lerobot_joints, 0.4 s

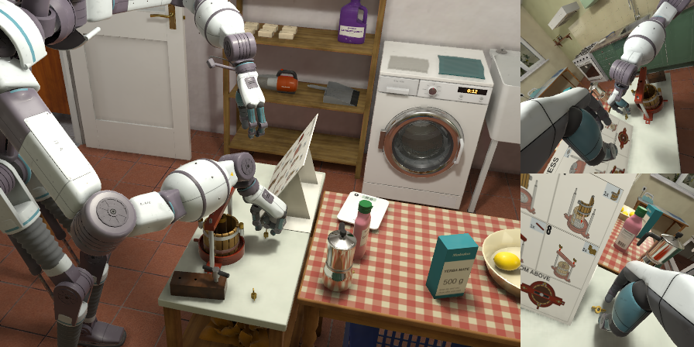R joints 65 29 -75 94 27 -71 80, 687 -3 42, -13 15 -98, 97 -16 -16, 13, tips 21 35 153, 23 82 154, 8 54 93. L joints 102 64 -98 119 80 -43 1, 603 181 286, 0 0 -100, -57 82 0, 40, tips 21 -28 154, 30 -88 155, 6 -88 155. Torso joints 513. Base. Camera 816 -1286 1061, -10 84 -54, 99 13 2
{"right_j1.pos": 65.4, "right_j2.pos": 29.1, "right_j3.pos": -75.4, "right_j4.pos": 94.5, "right_j5.pos": 27.0, "right_j6.pos": -71.0, "right_j7.pos": 79.9, "right_grip.pos": 11, "right_thumb_x.pos": 21.0, "right_thumb_y.pos": 34.5, "right_thumb_z.pos": 152.9, "right_index_x.pos": 22.9, "right_index_y.pos": 81.9, "right_index_z.pos": 154.3, "right_middle_x.pos": 8.4, "right_middle_y.pos": 54.0, "right_middle_z.pos": 93.2, "left_j1.pos": 102.1, "left_j2.pos": 64.2, "left_j3.pos": -98.1, "left_j4.pos": 119.3, "left_j5.pos": 79.8, "left_j6.pos": -42.6, "left_j7.pos": 1.4, "left_grip.pos": 34, "left_thumb_x.pos": 20.9, "left_thumb_y.pos": -27.8, "left_thumb_z.pos": 153.6, "left_index_x.pos": 30.1, "left_index_y.pos": -88.1, "left_index_z.pos": 154.9, "left_middle_x.pos": 5.8, "left_middle_y.pos": -88.2, "left_middle_z.pos": 155.2, "t1.pos": 513.1, "forward.pos": 0.0, "left.pos": 0.0, "turn_left.pos": 0.0}

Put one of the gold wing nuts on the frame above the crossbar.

{"right_j1.pos": 64.9, "right_j2.pos": 28.8, "right_j3.pos": -76.4, "right_j4.pos": 92.8, "right_j5.pos": 26.2, "right_j6.pos": -69.1, "right_j7.pos": 80.4, "right_grip.pos": 4, "right_thumb_x.pos": 21.1, "right_thumb_y.pos": 39.6, "right_thumb_z.pos": 152.9, "right_index_x.pos": 23.2, "right_index_y.pos": 76.8, "right_index_z.pos": 154.4, "right_middle_x.pos": 8.3, "right_middle_y.pos": 53.9, "right_middle_z.pos": 93.2, "left_j1.pos": 102.1, "left_j2.pos": 64.3, "left_j3.pos": -98.1, "left_j4.pos": 119.4, "left_j5.pos": 79.8, "left_j6.pos": -42.6, "left_j7.pos": 1.4, "left_grip.pos": 34, "left_thumb_x.pos": 20.9, "left_thumb_y.pos": -28.0, "left_thumb_z.pos": 153.6, "left_index_x.pos": 30.0, "left_index_y.pos": -88.2, "left_index_z.pos": 154.9, "left_middle_x.pos": 5.8, "left_middle_y.pos": -88.3, "left_middle_z.pos": 155.1, "t1.pos": 512.8, "forward.pos": 0.0, "left.pos": -0.1, "turn_left.pos": 0.0}
